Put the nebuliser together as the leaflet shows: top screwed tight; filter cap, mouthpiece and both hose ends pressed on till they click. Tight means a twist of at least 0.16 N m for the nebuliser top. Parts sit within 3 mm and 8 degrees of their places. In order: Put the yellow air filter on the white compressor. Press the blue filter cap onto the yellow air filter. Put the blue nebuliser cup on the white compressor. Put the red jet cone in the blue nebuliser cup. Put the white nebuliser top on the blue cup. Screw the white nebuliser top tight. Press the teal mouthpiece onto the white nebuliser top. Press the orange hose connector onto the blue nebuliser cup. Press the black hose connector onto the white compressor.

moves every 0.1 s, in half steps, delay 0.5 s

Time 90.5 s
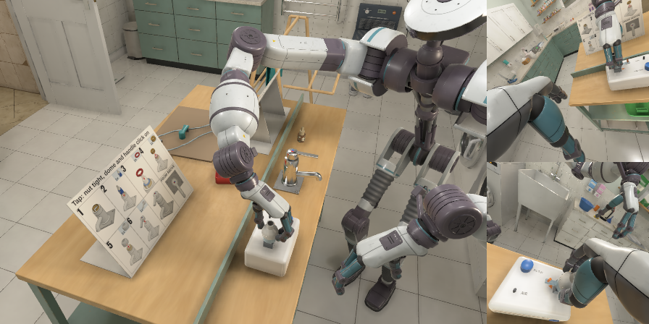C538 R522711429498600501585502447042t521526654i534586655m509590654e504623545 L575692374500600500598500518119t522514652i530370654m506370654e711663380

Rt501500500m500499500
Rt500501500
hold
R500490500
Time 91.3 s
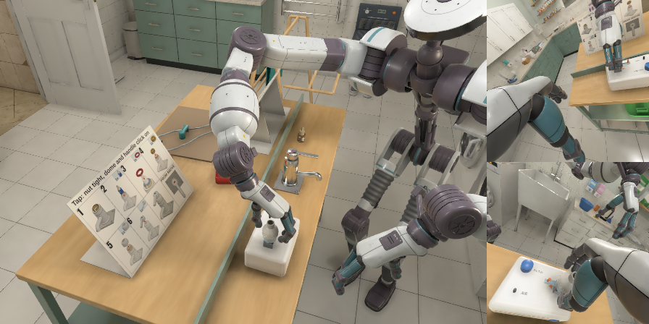C538 R521711429498600501585502447060t521518653i534598655m509599654e504623545 L575692374501600500598500518119t522514652i530370654m506370654e711663380

R458464572500504500500t500505500i500495500m500495500e491480576
R444492596i500495500e488494594
R440498601501504498500t500504500i500496500m500496500e490500595
R443500600t500503500m500496500
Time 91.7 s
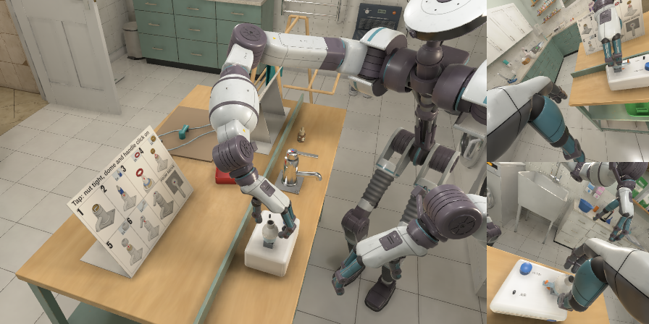C538 R521704429498600501585502447060t521518653i534598655m509599654e504621546 L575692374501600500598499518119t522514652i530370654m506370654e711663380

R444498598502504501500t500503500i500498500
R444500598i500498500m500499500
R444500598502502501500t500499500i500499500
R443502600501502498500t500499500e506512582
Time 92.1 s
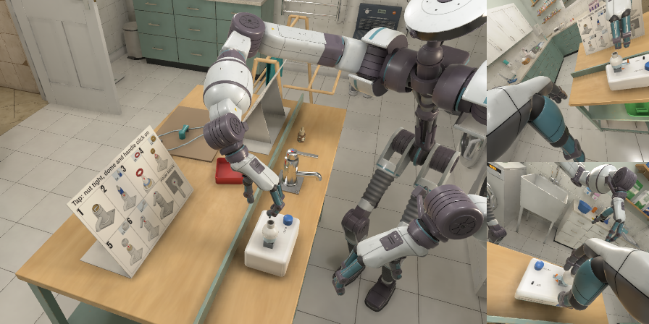C538 R513697444498600500584502445050t521522653i534592655m509594654e503617559 L575692374500600500598500518119t522514652i530370654m506370654e711664380

R441502599501502498500t500507499i500497499m500496499e509510579
R442500597t500500501i500501500m500500501e512512578
R442498597502504501500t500501500i500501500m500500501e513512574
R444498598
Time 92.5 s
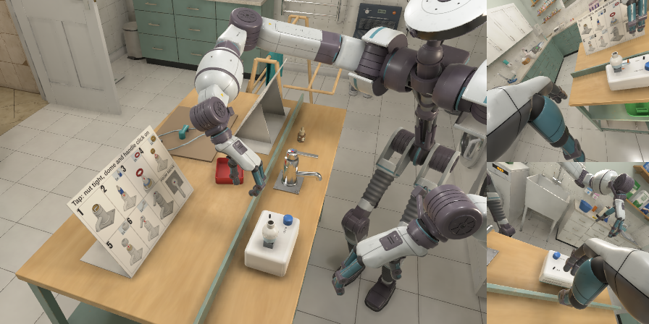C538 R501697464498600500582502443044t522525653i533589655m509590654e502618579 L575692374500600500598500518119t522514652i530370654m506370654e711663380

R444500598503504499500
R442502597
R441502599502502501500
R441500599502502501500e519514555
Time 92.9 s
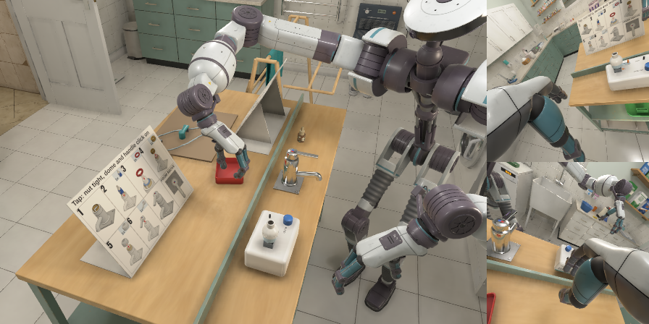C538 R490697484498600500582501442041t522527653i533588654m509589654e504621596 L575692374500600500598500518119t522514652i530370654m506370654e711664380

R442500597502504501500e520508551
R442498597
R442500597502502501500
R441500599502502501500
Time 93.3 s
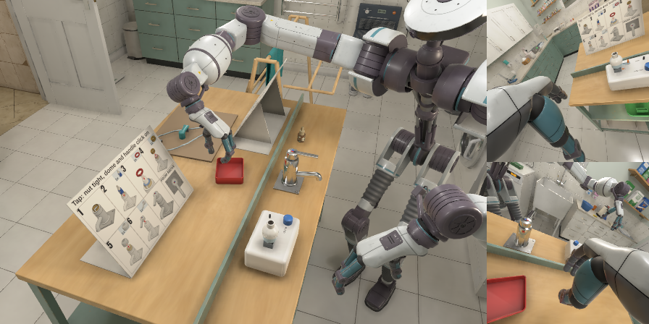C538 R478697505499600500580501440043t522527653i533589654m509590655e507625611 L575692374500600500598500518119t522514652i530370654m506370654e711663380

R442500597502504501500
R442500597
R441502599502502501500
R441506599502502501500
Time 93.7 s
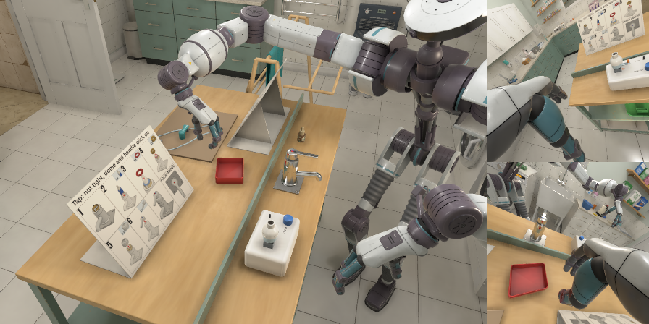C538 R466697525499600500579501439043t522527653i533589654m509590655e511629622 L575692374500600500598500518119t522514652i530370654m506370654e711663380

R442514597503504499500
R441522595
R443530594502504501500
R445544588
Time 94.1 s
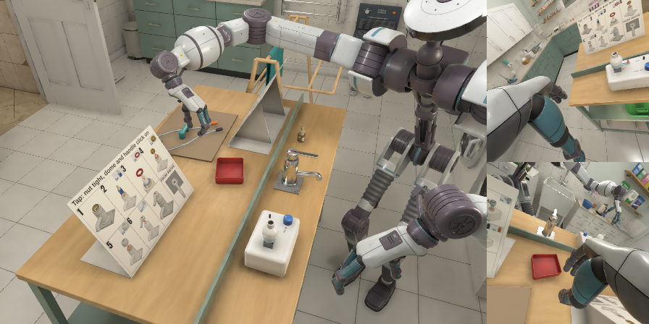C538 R455697546499600500578501437043t522527653i533589654m509590655e514633630 L575692374500600500598500518119t522514652i530370654m506370654e711664380

R450558583502504501500
R454572577
R457582569502502501500e485514468
R463584561501502503500
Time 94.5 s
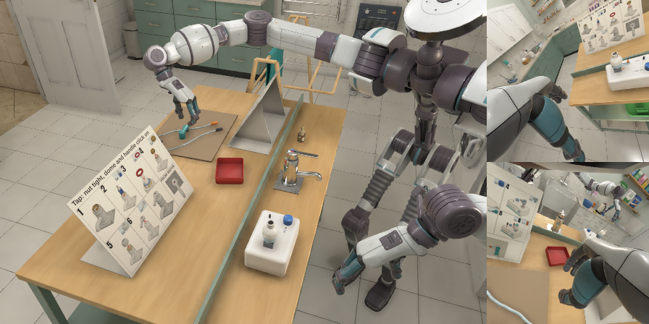C538 R443700566500600500576500435043t522527653i533589654m509590655e516635632 L575692374500600500598500518119t522514652i530370654m506370654e711664380

R467578551503502503500
R476560538
R486540525
R494520510
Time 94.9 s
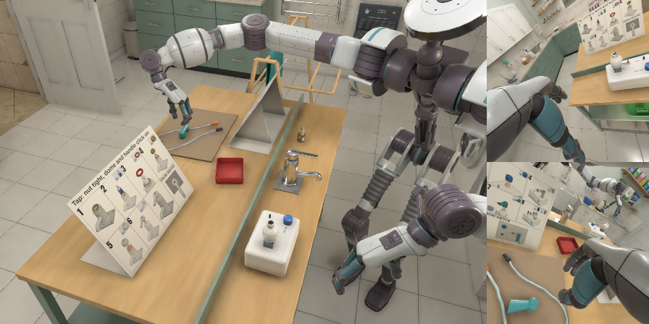C538 R434712583500600499575499434043t522527653i533589654m509590655e514639629 L575692374500600500598500518119t522514652i530370654m506370654e711663380

hold
hold
hold
R507508505e502492501 Le501490503
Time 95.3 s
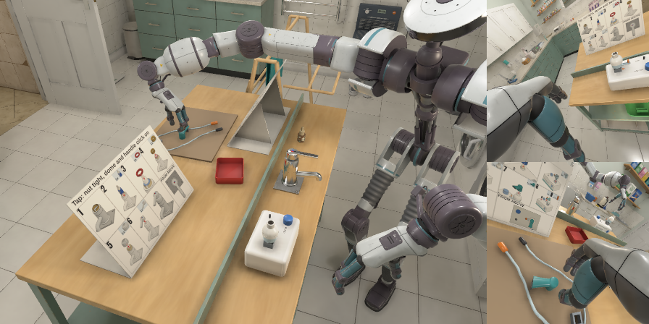C538 R428727592500600500574500433043t522527653i533589654m509590655e510643622 L575692374501600500598500518119t522514652i530370654m506370654e711664380

R513518510
R519530512498500499500
R521542513t500501500i500499500m500497499
R512538507t500504500i500496500m500494499
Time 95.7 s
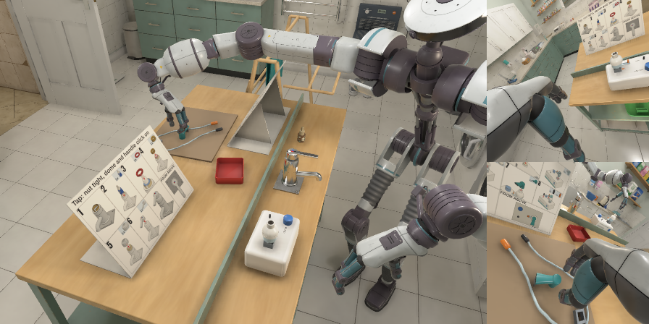C538 R427728593499600500574501433043t522527653i533589654m509590655e509645621 L575692374500600500598500518119t522514652i530370654m506370654e711664380

R505530504t500508500i500492500m500491499
R502518501t500510500i500490500m500490500
R500506500t500510500i500489500m500489500
Rt500509500i500495500m500496500
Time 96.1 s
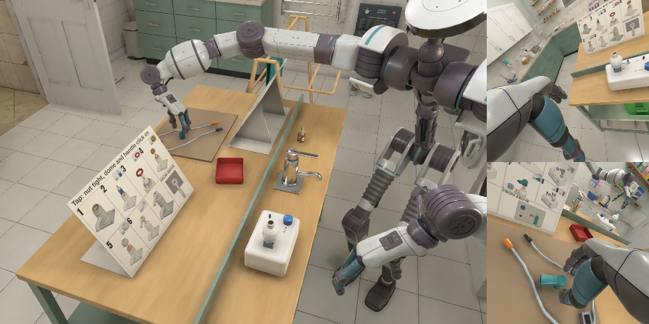C538 R430733595499600500574500433043t522527653i533589654m509590655e510644622 L575692375501600500598499518119t522514652i530370654m506370654e711663380

Rt500498500i500500499m499500500
Rt501510497i499495498m499495498
Rt502523492i498488496m499488495
Rt504532488i498484495m499484493
